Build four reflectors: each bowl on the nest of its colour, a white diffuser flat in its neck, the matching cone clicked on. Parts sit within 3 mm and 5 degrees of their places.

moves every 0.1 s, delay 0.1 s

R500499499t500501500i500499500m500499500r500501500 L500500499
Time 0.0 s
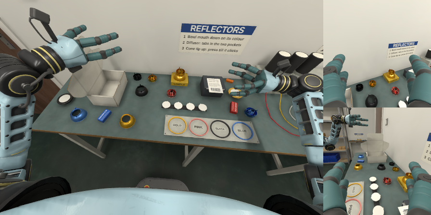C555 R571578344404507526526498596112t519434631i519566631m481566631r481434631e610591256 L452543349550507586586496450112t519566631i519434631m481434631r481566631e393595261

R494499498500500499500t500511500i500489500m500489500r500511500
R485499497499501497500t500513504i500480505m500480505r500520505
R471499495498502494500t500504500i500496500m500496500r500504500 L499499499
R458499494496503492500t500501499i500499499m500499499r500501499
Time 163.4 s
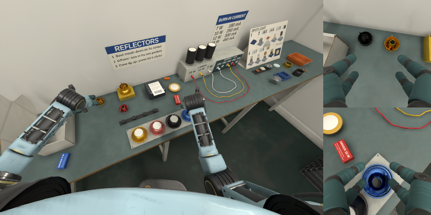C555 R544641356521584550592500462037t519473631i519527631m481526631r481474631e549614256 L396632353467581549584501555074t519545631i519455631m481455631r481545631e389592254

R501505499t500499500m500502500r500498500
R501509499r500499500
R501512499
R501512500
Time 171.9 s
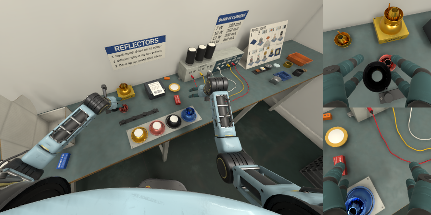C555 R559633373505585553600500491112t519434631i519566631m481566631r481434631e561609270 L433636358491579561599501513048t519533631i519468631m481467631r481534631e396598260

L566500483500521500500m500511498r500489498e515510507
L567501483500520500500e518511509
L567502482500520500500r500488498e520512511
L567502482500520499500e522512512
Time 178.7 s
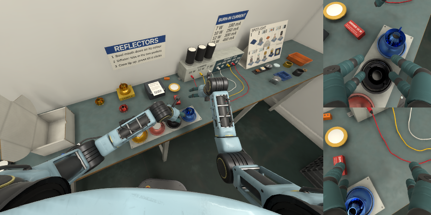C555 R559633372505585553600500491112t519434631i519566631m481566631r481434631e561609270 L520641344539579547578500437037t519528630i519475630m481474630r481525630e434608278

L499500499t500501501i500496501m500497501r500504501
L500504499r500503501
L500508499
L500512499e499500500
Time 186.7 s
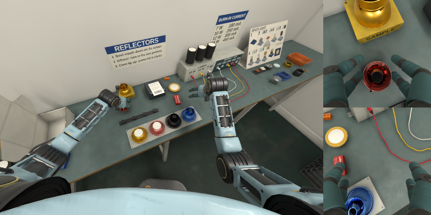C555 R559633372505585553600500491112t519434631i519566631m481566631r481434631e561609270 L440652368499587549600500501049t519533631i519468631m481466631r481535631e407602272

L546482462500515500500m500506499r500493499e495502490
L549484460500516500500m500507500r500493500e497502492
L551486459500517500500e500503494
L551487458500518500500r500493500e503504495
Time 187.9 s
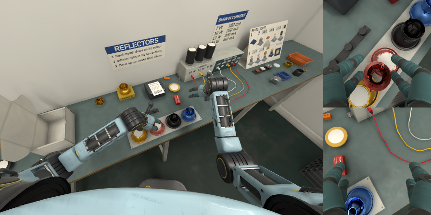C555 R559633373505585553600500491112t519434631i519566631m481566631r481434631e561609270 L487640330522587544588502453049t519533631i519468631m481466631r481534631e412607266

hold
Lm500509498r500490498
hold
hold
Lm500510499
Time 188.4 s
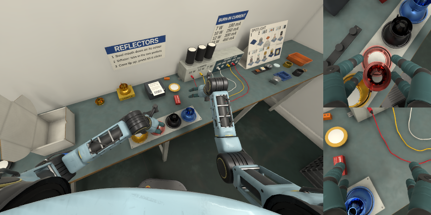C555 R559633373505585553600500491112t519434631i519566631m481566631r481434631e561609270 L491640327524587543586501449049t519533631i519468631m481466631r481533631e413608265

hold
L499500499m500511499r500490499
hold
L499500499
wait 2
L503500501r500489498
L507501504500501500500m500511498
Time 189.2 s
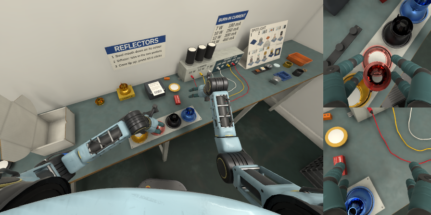C555 R559633373505585553600500491112t519434631i519566631m481566631r481434631e561609270 L491640327524587543586501449049t519533631i519468631m481467631r481534631e413608265

L511503508m500511499
L514504509r500488498
L512507508m500512498
L509509506m500512498
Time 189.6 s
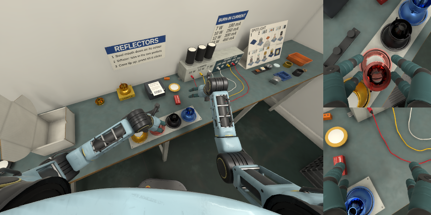C555 R559633373505585553600500491112t519434631i519566631m481566631r481434631e561609270 L494641329525587542586501449049t519533631i519468631m481467631r481533631e416609267

L504510503500500500500
L501509502
L498506503
L497503506m500513498
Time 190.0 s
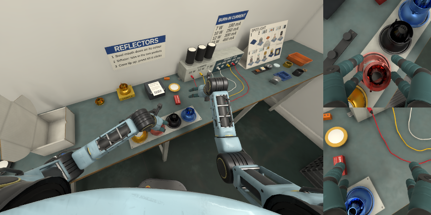C555 R559633373505585553600500491112t519434631i519566631m481566631r481434631e561609270 L496644331524587542586501449049t519533631i519468631m481467631r481533631e419609268

L496501507
L497501506t500506500i500494500m500507499r500494499
L498501503t500508500i500491500m500503499r500497499
Lm500502500r500498500
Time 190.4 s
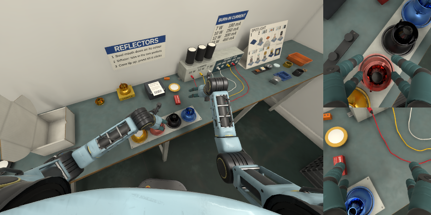C555 R559633373505585553600500491112t519434631i519566631m481566631r481434631e561609270 L495645334524587542586501449054t519536631i519465631m481466631r481534631e419609269

Lt500504500m500501500r500499500
Li500498500m500499500r500500501
Lm500499500r500501500
Lm500498500r500502500
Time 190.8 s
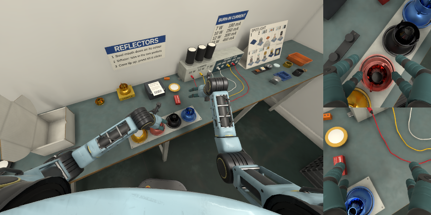C555 R559633373505585553600500491112t519434631i519566631m481566631r481434631e561609270 L495646334525587542586501449065t519541631i519459631m481465631r481536631e418609269

Lm500497500r500502500
Lm500496500r500504500
Lm500496500r500504500
hold
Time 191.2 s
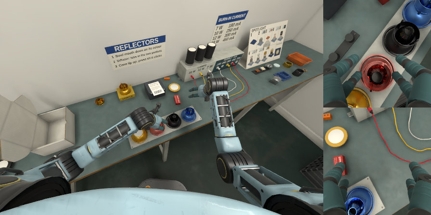C555 R559633373505585553600500491112t519434631i519566631m481566631r481434631e561609270 L495646334525587542586501449066t519541631i519459631m481461631r481540631e418609269

Lm500498500
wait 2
L500495499
L500492499t500496500i500504500m500504500r500496500
L500489499t500489499i500517498m500517498r500483498
L500489499t500496500i500504500m500504500r500496500
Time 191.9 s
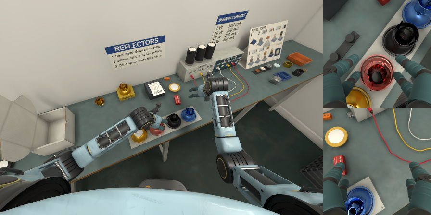C555 R559633373505585553600500491112t519434631i519566631m481566631r481434631e561609270 L495644334525587542586501449065t519540631i519460631m481460631r481540631e419609269

L500492499t500485498i500522496m500521496r500479496
Lt500503501i500495501m500495501r500505501
hold
Lt500501501i500498501m500498501r500502501
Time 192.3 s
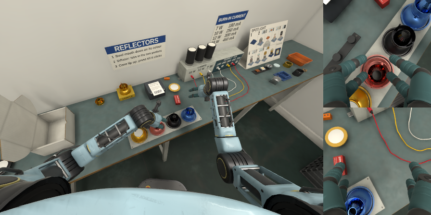C555 R559633373505585553600500491112t519434631i519566631m481566631r481434631e561609270 L495642334525587542586501449043t519531631i519472630m481472630r481528631e419609269

Lt500491498i500511498m500511498r500489498
Lt500495500i500505500m500505500r500495500
Lt500492499i500511498m500511498r500488498
Lt500500501i500497501m500497501r500503501
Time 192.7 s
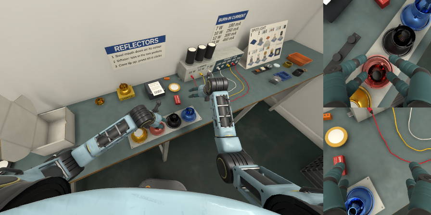C555 R559633373505585553600500491112t519434631i519566631m481566631r481434631e561609270 L495642334525587542586501449037t519528631i519475630m481475631r481525631e419609269

L500503500
L500508500
L500512500r500503500
L499514499e498500500
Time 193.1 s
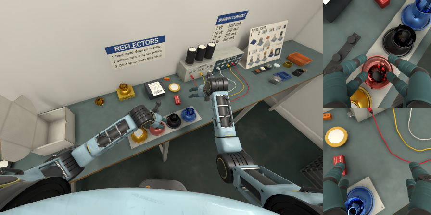C555 R559633373505585553600500491112t519434631i519566631m481566631r481434631e561609270 L495643334525587542586500449038t519527631i519473631m481473631r481526631e419609269

L499516500r500503501
L499517500m500499500r500504502
L498517500r500506503
L498516500r500507504
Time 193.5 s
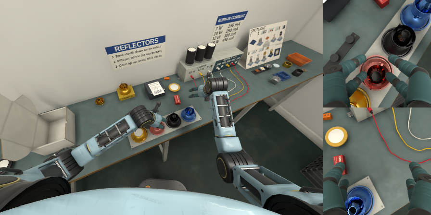C554 R559633373505585553600500491112t519434631i519566631m481566631r481434631e561609272 L495643335526587542586499449039t519527631i519472631m481472631r481524628e418609271

L498512500
L498507500r500508505
L498503499r500509505
L498498499r500510505
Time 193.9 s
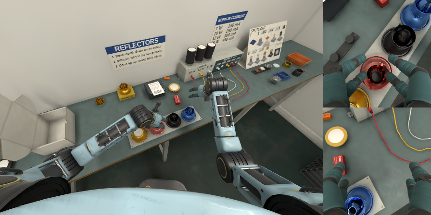C554 R559633373505585553600500491112t519434631i519566631m481566631r481434631e561609271 L495643335526587541586499449039t519527631i519472631m481472631r481525629e418609271

L499493499
L500489498r500509503
L501490498
Lr500498499
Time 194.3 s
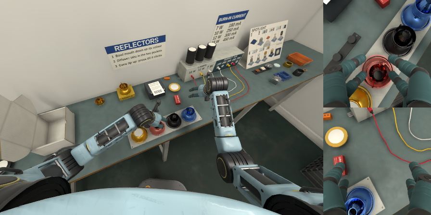C555 R559632373505585553600500491112t519434631i519566631m481566631r481434631e561609270 L495640334525588541586500449039t519527631i519472631m481472631r481533634e418608270

Lr500495498
Lr500494497
hold
L499498499
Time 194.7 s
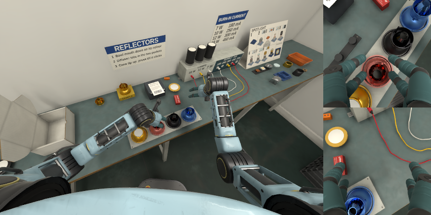C555 R559632373505585553600500491112t519434631i519566631m481566631r481434631e561609270 L495639334525587542586501449039t519527631i519472631m481472631r481529632e418608270

L498491500
L493484503
L480480510500497500500
L465481517500493500500t500506500i500494500m500495500r500506500
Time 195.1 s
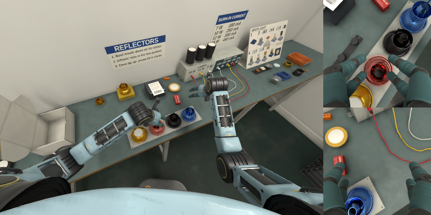C555 R559632373505585553600500491112t519434631i519566631m481566631r481434631e561609270 L492635335524587542586500449039t519527631i519472631m481472631r481528631e417607271

L452485523500490500500t500518500i500483500m500483500r500517500e475487500
L445489525501489500500e472486498
L442494527501490500500i500488500r500512500e471485496
L442498527501490500500e474487494
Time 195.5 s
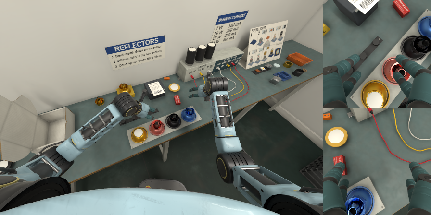C555 R559633372505585553600500491112t519434631i519566631m481566631r481434631e561609270 L475631344520587545592500460070t519544632i519457631m481457631r481542631e408603270

L442502527500490501500e477487494
L442505527501490501500
L442507527501489501500
L443508527501487500500
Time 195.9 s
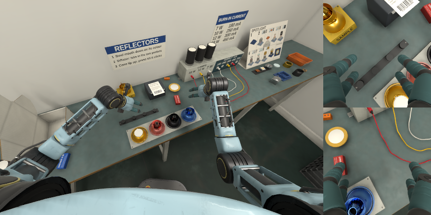C555 R559633372505585553600500491112t519434631i519566631m481566631r481434631e561609270 L455633354514587547596500471073t519545631i519456631m481455631r481544631e401599268

L443509526501486500500
L443509526501486500500
L443510526501487501500
L444510526501487501500e495493506
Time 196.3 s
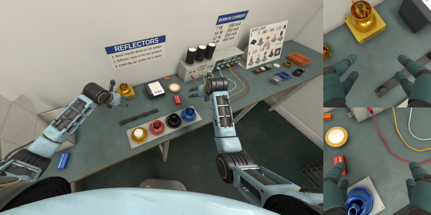C555 R559633372505585553600500491112t519434631i519566631m481566631r481434631e561609270 L437636362508587549599500484073t519545631i519455631m481455631r481544631e398597267

L444511526501488501500
L444511526501488501500
L443511527501488500500
L444512526501488500500
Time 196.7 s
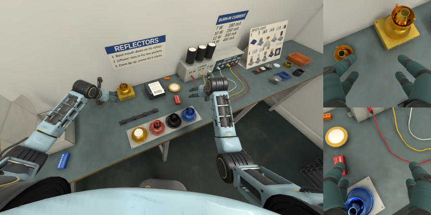C555 R559632372505585553600500491112t519434631i519566631m481566631r481434631e561609270 L417640372500587550600500499073t519545631i519455631m481455631r481544631e397595269

L448511525501489500500
L453510522500490501500
L464507517500492501500
L475505512501494501500
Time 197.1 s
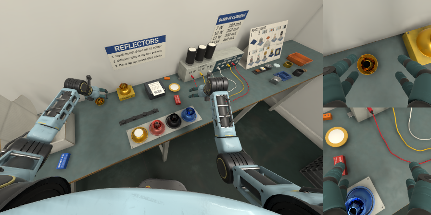C555 R559632372505585553600500491112t519434631i519566631m481566631r481434631e561609270 L397644381494587549599500513073t519545631i519455631m481455631r481544631e400593277

L488502506501497501500
hold
hold
hold
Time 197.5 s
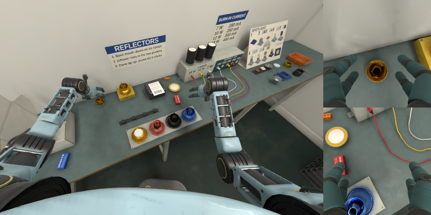C555 R559632372505585553600500491112t519434631i519566631m481566631r481434631e561609270 L394645383492586550599500515073t519545631i519455631m481455631r481544631e401592279

hold
hold
hold
L502499499
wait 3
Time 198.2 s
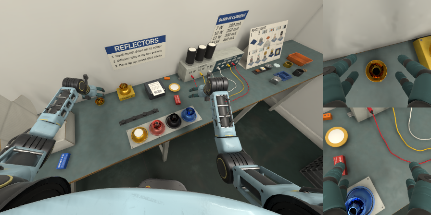C555 R559632372505585553600500491112t519434631i519566631m481566631r481434631e561609270 L394645383492586550599500515073t519545631i519455631m481455631r481544631e401592278

L500505500
L499512501500499500500
L499521502
L499524502
L500523501
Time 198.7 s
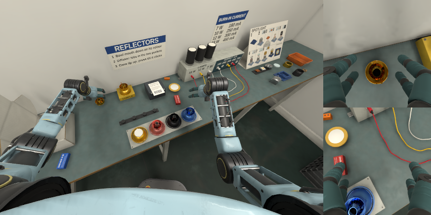C555 R559632372505585553600500491112t519434631i519566631m481566631r481434631e561609270 L394649383492586550599500516073t519545631i519455631m481455631r481544631e402593280

L500517499
L501510498
hold
hold
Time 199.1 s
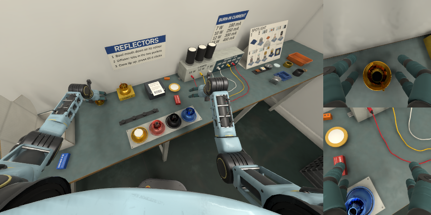C555 R559632372505585553600500491112t519434631i519566631m481566631r481434631e561609270 L393656384492586550599500516073t519545631i519455631m481455631r481544631e405594281

Lt500495500i500505500m500506500r500494500
Lt500489500i500511500m500512500r500488500
Lt500489500i500511500m500512500
Lt500498500i500504500m500504500r500496500
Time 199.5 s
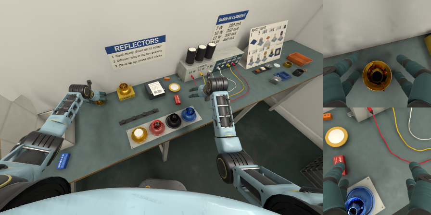C555 R559632372505585553600500491112t519434631i519566631m481566631r481434631e561609270 L393656384492586550599500516065t519540631i519459631m481459631r481540631e405594281

Lt500494499i500511499m500511499r500489499
Lt500489498i500517497m500518497r500482497
Lt500486497i500520495m500521495r500479495
Lt500502500i500496500m500501500r500499500
